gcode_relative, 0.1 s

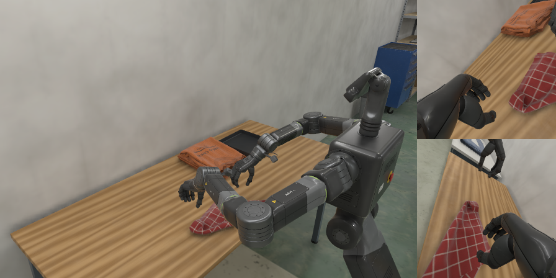R 441 94 160, 4 6 -100, 50 86 8, 36, tips 15 21 124, 21 72 125, 4 73 125, -13 73 121, -28 75 109. L 471 376 199, 8 -2 -100, -96 27 -8, 32, tips 15 -23 125, 21 -70 126, 4 -70 125, -13 -71 122, -28 -73 109. Base. Camera -277 1149 992, 60 -68 -43, -74 -67 2

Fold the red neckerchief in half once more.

T1 G91 G1 X-4.3 Y-15.8 Z-4.6 A-0.7 B0.3 C-1.2 S36.2
T2 G91 G1 X7.6 Y-16.4 Z-3.8 A0.2 B0.1 C-2.9 S32.6
